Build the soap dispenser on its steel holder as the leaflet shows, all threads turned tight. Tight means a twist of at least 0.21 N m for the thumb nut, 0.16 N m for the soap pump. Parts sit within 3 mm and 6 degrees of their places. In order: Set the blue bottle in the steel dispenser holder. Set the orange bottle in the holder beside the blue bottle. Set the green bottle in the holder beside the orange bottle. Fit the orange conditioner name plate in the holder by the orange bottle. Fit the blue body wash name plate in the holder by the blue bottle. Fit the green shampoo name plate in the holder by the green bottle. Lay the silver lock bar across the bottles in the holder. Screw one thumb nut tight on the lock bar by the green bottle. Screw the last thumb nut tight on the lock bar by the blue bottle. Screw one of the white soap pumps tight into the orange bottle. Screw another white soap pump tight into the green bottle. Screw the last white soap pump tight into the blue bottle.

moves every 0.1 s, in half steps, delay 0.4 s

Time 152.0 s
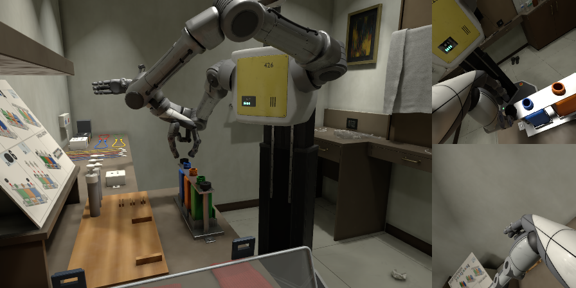C512 R388499552499504400400508501104t509490633i525612635m507613635r489613631e477546637 L474554467500600499419500441032t515473634i526425635m506425635r489456571e518460423

L503498500500390503500
L503498500502390504500
L504498498502388504500
L504498498500388503500
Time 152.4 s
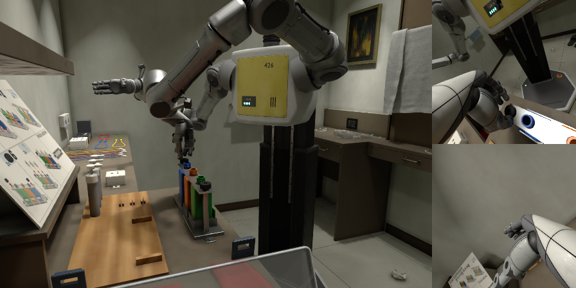C512 R389499552499504400400508501104t509490633i525612635m507613635r489613631e477546637 L474554467501600499486500401032t515473634i526425635m506425635r489456571e532455411

L504496501499390502500
L504498501499390502500
L504498501497388503500
L504498498497388503500
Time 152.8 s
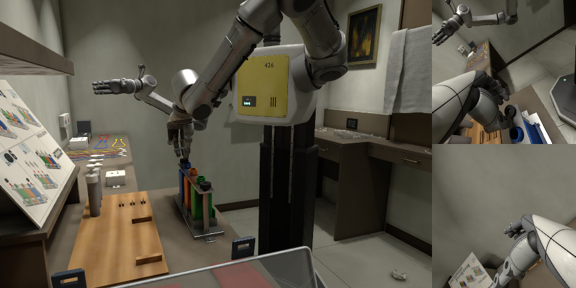C512 R389499553499504400400508501104t509490633i525612635m507613635r489613631e477546637 L474554467501600500552500415032t515473634i526425635m506425635r489456571e541450407

L504498498497390500500
L506498499497390500500e425482583
L504498501494390501500
L504504501494410501500
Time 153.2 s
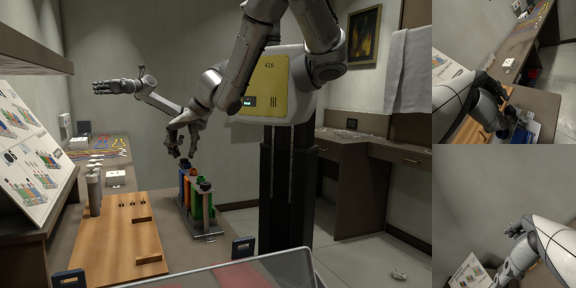C512 R388499553499504400400508501104t509490633i525612635m507613635r489613631e477546637 L473554467501600501597499477032t515473634i526425635m506425635r489456571e539442412

L505514504496450499500
L503520503497484500500e475526511
L503516500e488532493
L503510500e493526489
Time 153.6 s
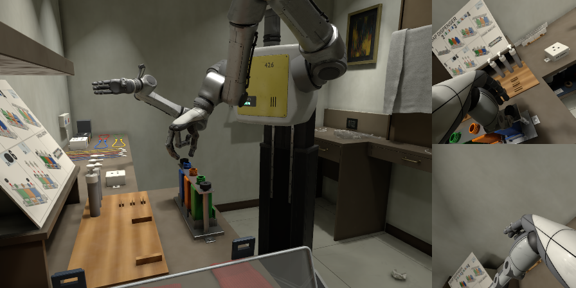C512 R388499553499504400400508501104t509490633i525612635m507613635r489613631e477546637 L473554467500600501580499560032t515473634i526425635m506425635r489456571e523438430

L502504501
hold
hold
hold
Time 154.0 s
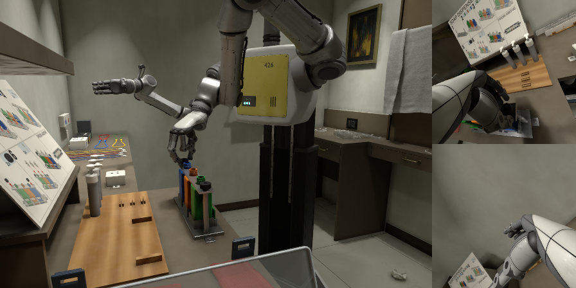C512 R389499552499504400400508501104t509490633i525612635m507613635r489613631e477546637 L474557467500600500571500571032t515473634i526425635m506425635r489456571e520444430

L504496498t500497500i500503500m501503500
L507496498t501495500i500505500m501505500
Li500505500m500505500
L504498501500508500500t501496500i500505500m500505500
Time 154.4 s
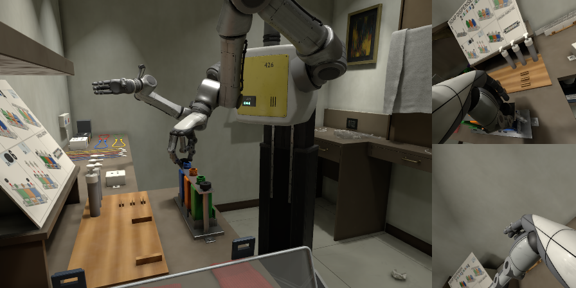C512 R388499553499504400400508501104t509490633i525612635m507613635r489613631e477546637 L473558467500600500571500570032t515473634i526425635m506425635r489456571e519444430

L502498501500546500500t500499500i500502500m500502500
L503498500500586500500t501485496i499507498m500507497r500500499e554508433
L506500499502608501500t503472489i498513495m499514493r500500497e571510418
L505500497502614501500t504465485i498515494m499517492
